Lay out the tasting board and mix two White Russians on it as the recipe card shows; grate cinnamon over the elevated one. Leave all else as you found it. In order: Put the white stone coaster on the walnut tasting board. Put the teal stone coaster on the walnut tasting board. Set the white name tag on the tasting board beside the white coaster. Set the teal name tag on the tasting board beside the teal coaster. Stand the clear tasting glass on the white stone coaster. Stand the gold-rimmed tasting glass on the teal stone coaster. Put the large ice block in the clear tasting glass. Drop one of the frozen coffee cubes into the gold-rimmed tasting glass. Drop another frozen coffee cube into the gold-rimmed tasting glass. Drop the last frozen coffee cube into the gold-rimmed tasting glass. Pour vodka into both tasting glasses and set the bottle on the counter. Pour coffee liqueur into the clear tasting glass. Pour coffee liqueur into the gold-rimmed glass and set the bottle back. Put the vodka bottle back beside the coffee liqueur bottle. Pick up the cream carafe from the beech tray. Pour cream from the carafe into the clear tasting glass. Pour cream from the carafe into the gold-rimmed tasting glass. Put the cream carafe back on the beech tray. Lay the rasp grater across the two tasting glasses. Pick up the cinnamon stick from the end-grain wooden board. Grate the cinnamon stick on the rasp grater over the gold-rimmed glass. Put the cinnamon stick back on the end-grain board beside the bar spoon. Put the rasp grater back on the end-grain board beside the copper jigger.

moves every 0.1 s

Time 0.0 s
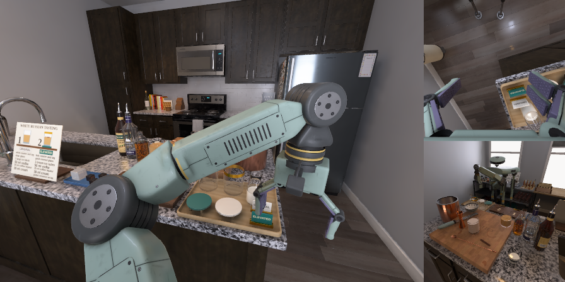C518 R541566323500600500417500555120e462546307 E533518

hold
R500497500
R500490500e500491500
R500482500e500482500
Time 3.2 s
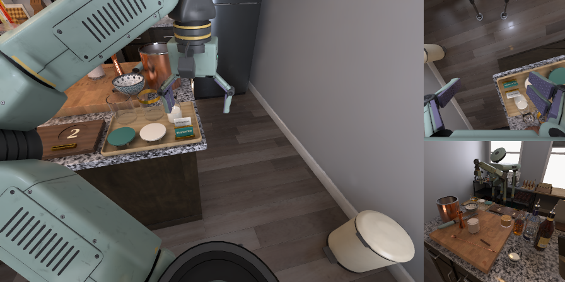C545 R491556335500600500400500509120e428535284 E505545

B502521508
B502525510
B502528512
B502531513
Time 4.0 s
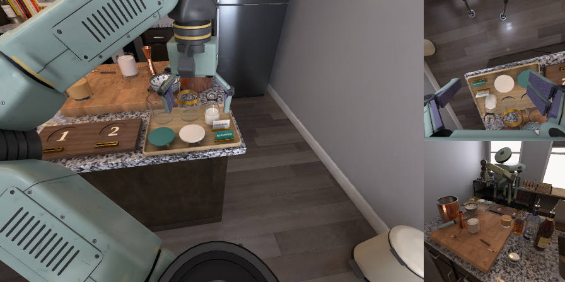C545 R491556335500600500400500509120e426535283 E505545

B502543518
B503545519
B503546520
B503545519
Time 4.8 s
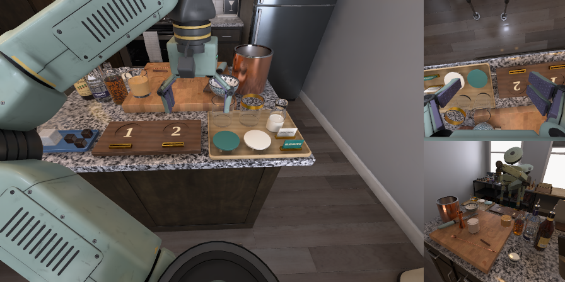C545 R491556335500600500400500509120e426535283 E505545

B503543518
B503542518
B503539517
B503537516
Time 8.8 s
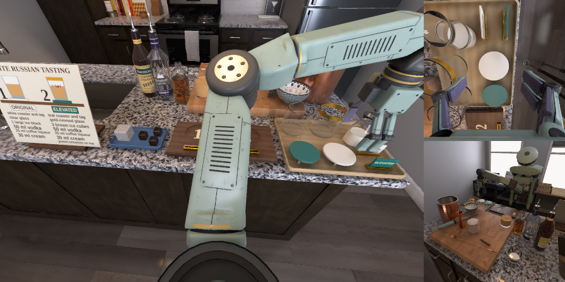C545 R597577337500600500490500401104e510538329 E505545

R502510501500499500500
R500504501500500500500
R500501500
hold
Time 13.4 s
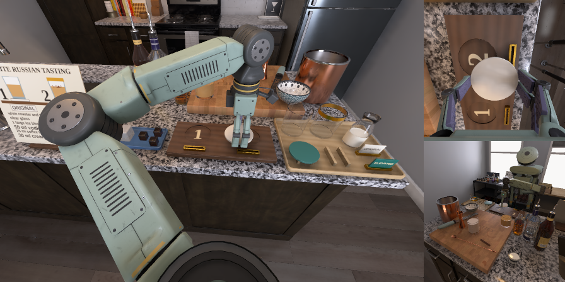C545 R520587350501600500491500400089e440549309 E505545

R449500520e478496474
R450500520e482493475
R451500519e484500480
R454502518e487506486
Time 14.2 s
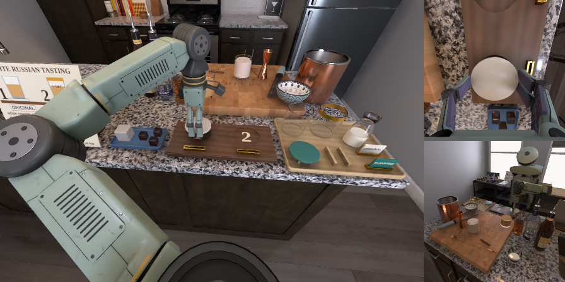C545 R487589363500600500491500400089e429550297 E505545

hold
R500500500
hold
hold
R500503500
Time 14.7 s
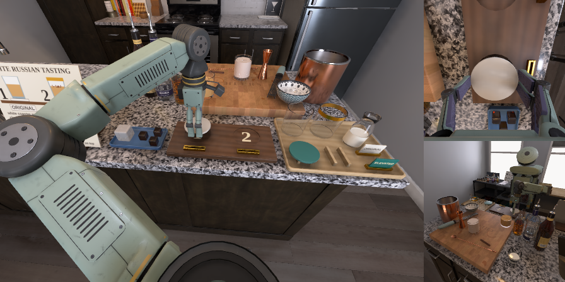C545 R487589363500600500491500400089e429550297 E505545

R500507499
R500511499
R501514500
R501513500
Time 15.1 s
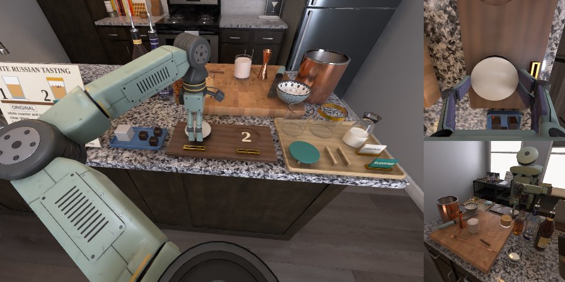C545 R487595363500600500491500400089e429552297 E505545

R500510500
R499506500
R500504500
hold
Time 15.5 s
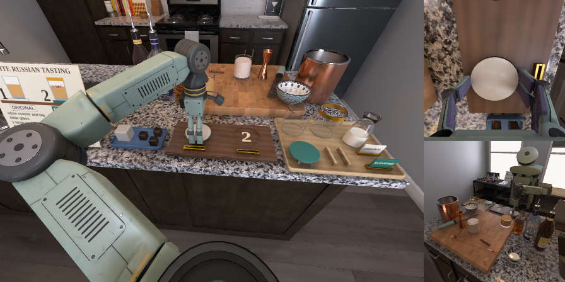C545 R487597363500600500491500400089e428554297 E505545

hold
R500500500500500500515
hold
hold
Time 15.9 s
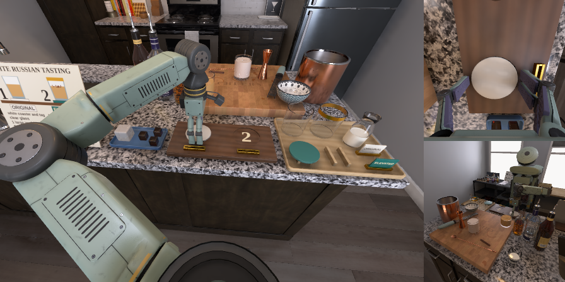C545 R487597363500600500491500400096e428554297 E505545

hold
hold
hold
R500499500
R500493500
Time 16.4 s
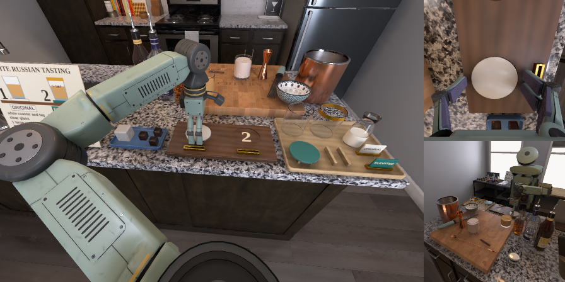C545 R487597363500600500491500400104e428554297 E505545

R502486499
R509476497
R519470495
R532469492
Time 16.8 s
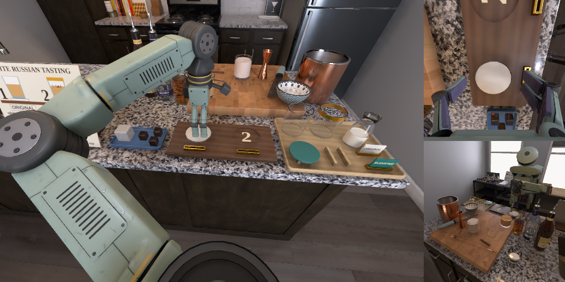C545 R492586361500600500491500400104e431549298 E505545

R541473489
R548478487
R550484486
R553491485
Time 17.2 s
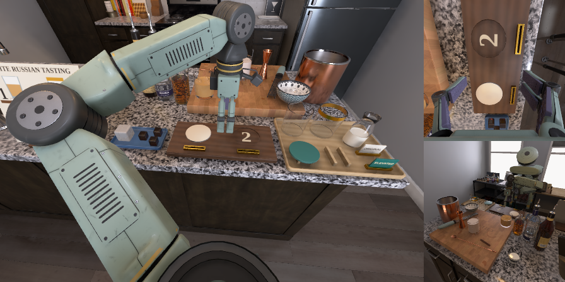C545 R510578357500600500492500400104e440541305 E505545

R556496484
R556499485
R555500485
R555500485e535497523
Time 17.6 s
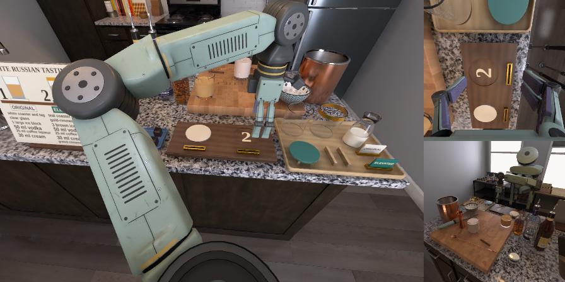C545 R536577349499600500492500400104e453536313 E505545

R555500484e538504526
R555500485e541502523
R554500485
R553501485
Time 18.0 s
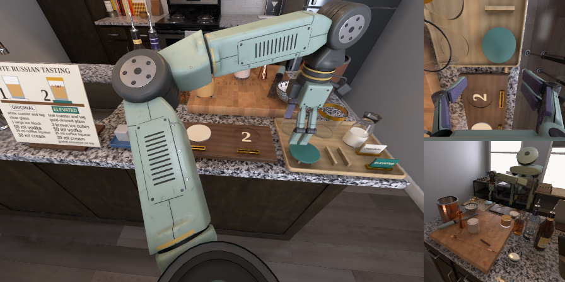C545 R559577343499600500491500400104e471535323 E505545

R547503487e540509518
R534506491e529515516
R517508496
R506506498
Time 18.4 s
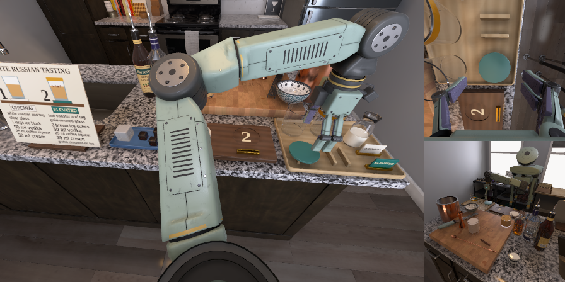C545 R571580340500600500492500400104e484538328 E505545

R502503499
hold
hold
R500500500
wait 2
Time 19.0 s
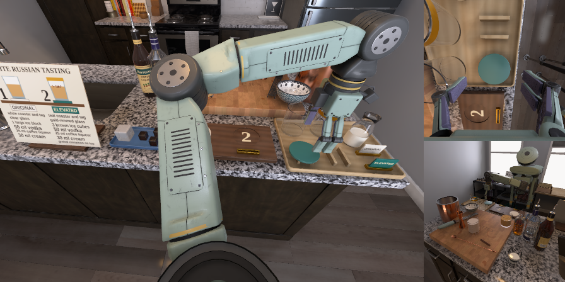C545 R571580339500600500491500400104e484539328 E505545

R500506500
R500514500
R500523501
R500529501
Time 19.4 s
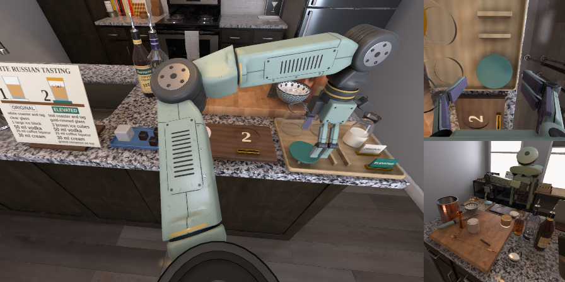C545 R572586340500600500491500400104e483541329 E505545

R499529500
R500525500
R500515500
R500509500
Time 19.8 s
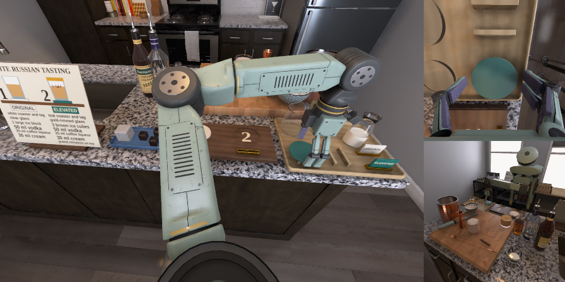C545 R571596339500600500491500400104e482545331 E505545

hold
hold
hold
R500500500500501500477
hold
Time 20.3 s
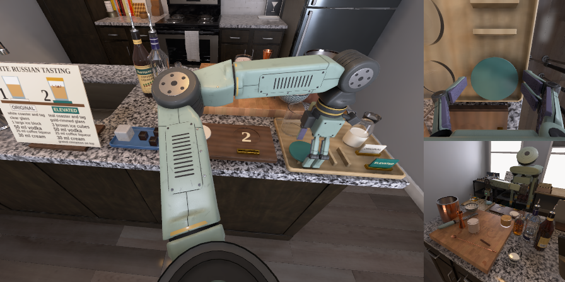C545 R571597340500600500491500400104e482546331 E505545

hold
hold
hold
hold
hold
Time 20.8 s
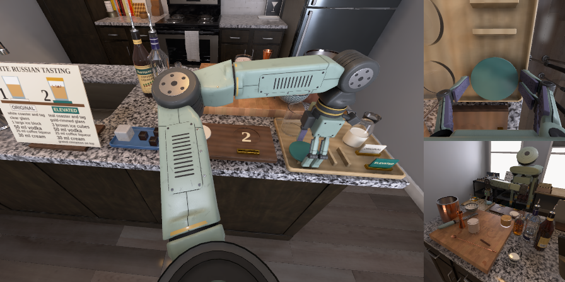C545 R571597340500600500491500400093e482546331 E505545

hold
hold
hold
R500498500
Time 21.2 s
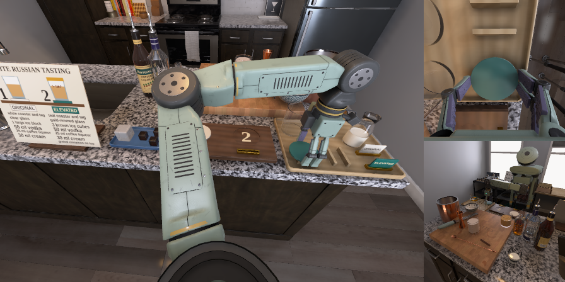C545 R571597340500600500491500400089e482546331 E505545

R500495500
R499488501
R498479501
R493474503
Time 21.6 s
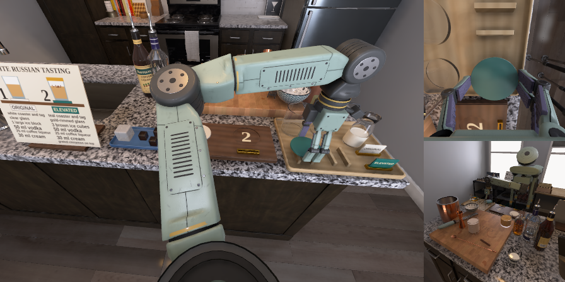C545 R571592340500600500491500400089e482544330 E505545

R485475507
R475482512
R464491517
R458498520
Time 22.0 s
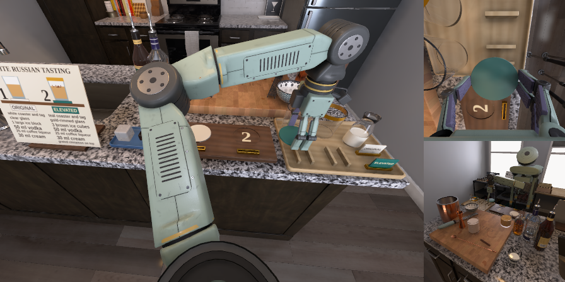C545 R559584346500600500491500400089e475542327 E505545

R453500522
R453500521
R453500522
R457502521
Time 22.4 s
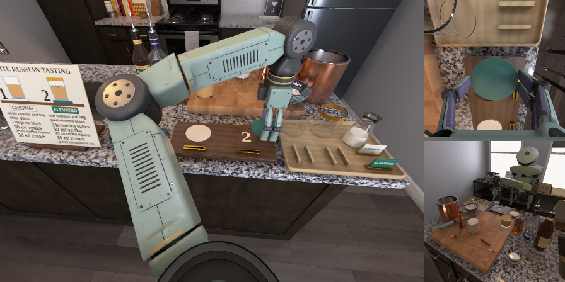C545 R542584353500600500490500400089e460545322 E505545

R462506518
R473510512
R485511507
R495509503
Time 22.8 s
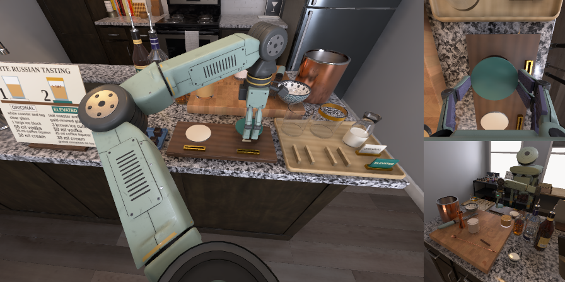C545 R530588359500600500490500400089e452549319 E505545

R499505501
R499502500
hold
R500500500
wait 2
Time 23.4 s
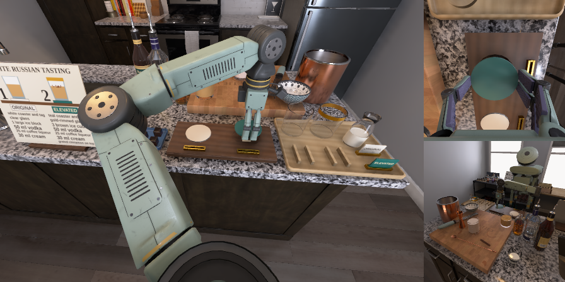C545 R529589359500600500491500400089e452550319 E505545

hold
R500503500
R500507500
R500512500
R500514500
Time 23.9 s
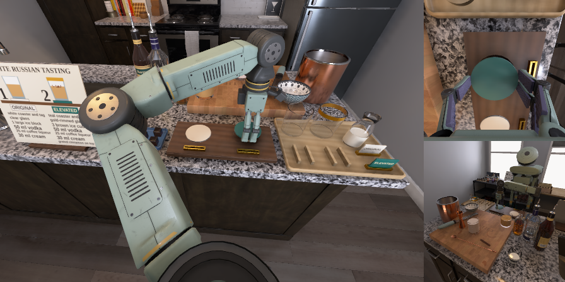C545 R529592359500600500491500400089e451551319 E505545

R500513499
R500510499
R500507500
R500504500
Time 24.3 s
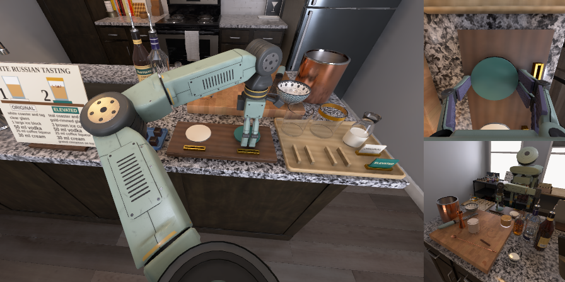C545 R529597359500600500491500400089e450553319 E505545

hold
hold
hold
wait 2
R500500500500500500513
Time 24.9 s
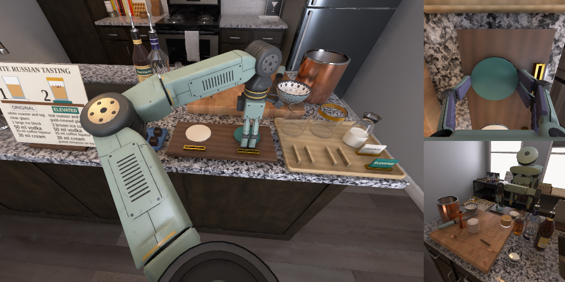C545 R529597359500600500491500400089e450553319 E505545

hold
hold
hold
hold
hold
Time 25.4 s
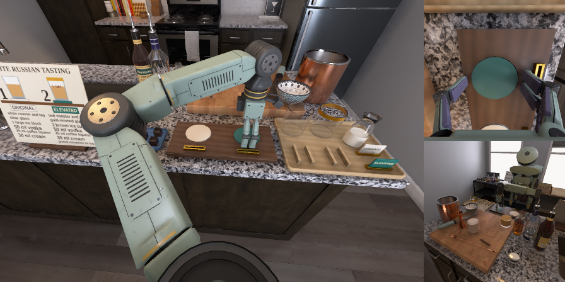C545 R529597359500600500491500400102e450553319 E505545

R500498500
R500494500
R501488500
R500479500
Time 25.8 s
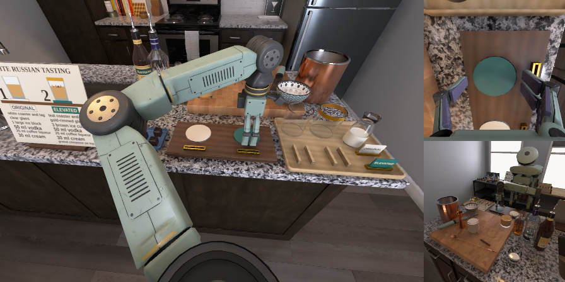C545 R529595359500600500491500400102e451552319 E505545

R500474500
R500476500
R500483500
R500492500
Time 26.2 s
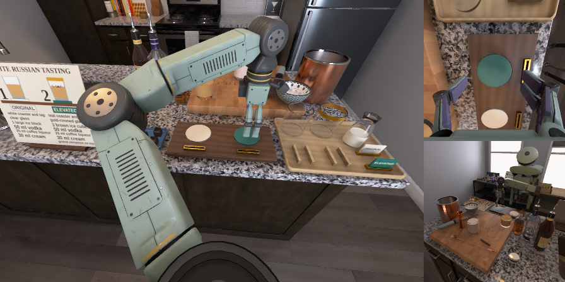C545 R529585359500600500491500400102e452548319 E505545

hold
hold
R501493500500500500460
R503486498500500500460
R511481494500500500460
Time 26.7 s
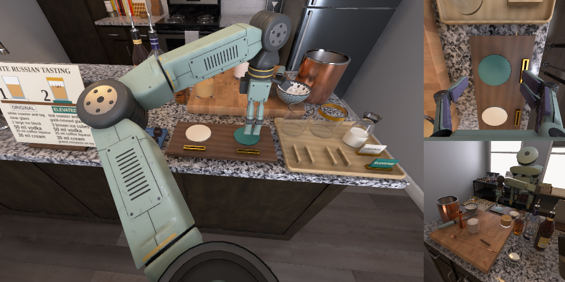C545 R530582359500600500491500400098e453546319 E505545

R520482489500500500460
R532487482500500500460
R540494477500500500460
R546499474500500500460
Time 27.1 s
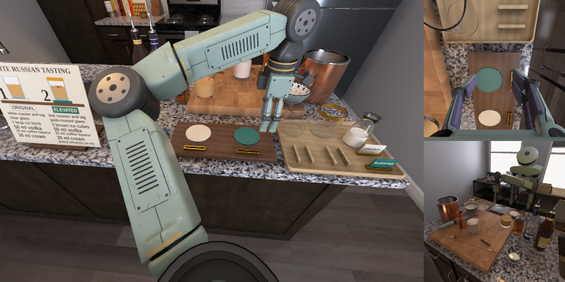C545 R542576352500600500491500400065e461541321 E505545

R547500474500500500460
R547500475500500499462
R548500478
R549500481
